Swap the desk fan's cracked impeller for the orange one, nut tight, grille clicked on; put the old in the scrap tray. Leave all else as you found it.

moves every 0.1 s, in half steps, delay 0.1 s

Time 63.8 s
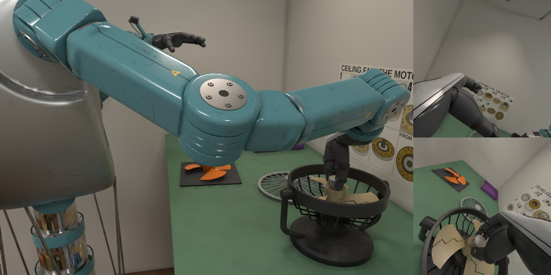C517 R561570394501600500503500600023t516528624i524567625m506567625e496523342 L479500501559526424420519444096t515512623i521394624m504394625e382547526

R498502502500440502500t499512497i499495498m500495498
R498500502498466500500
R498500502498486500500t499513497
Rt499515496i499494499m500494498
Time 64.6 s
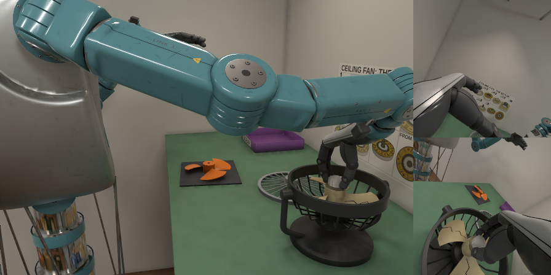C517 R561569394501600500465500594024t515528624i524566625m506567625e505517358 L479500501559526424419519444096t515512623i521394624m504394625e382547526

R500502502500526500500t500499500
R500502500500554500500t500499500i500502500m500502500
R500502498500580500500t500499500i500503500m500503500
R500500498500596500500t501498500i500504500m500503500
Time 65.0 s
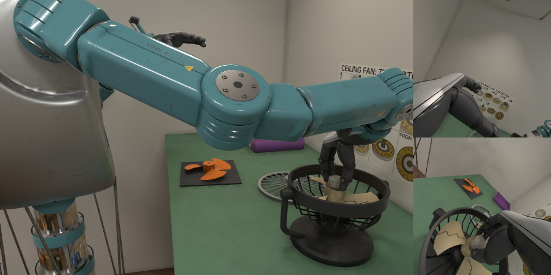C517 R561570394501600499491501600029t515525624i524568625m506568625e501521351 L479500502559526424419519444096t515512623i521394624m504394625e382547526

R498498500502600500500i500502500
R498498502502598500500t500497500
R498500502502596500500m500501500e463518466
R500500502502598500500i500501500e470536491
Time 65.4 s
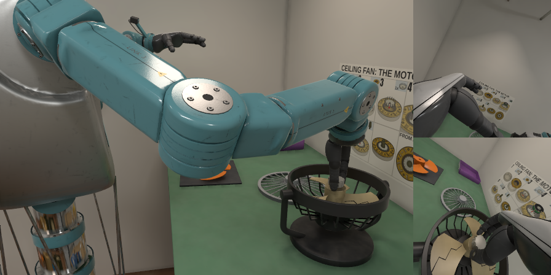C517 R561570394500600498558501581033t515522624i524571625m506571625e491523334 L479500502559526424419519444096t515512623i521394624m504394625e382547526

R500500500502602500500
R502498500500606500500
R502498500500606500500
R502500500500606500500
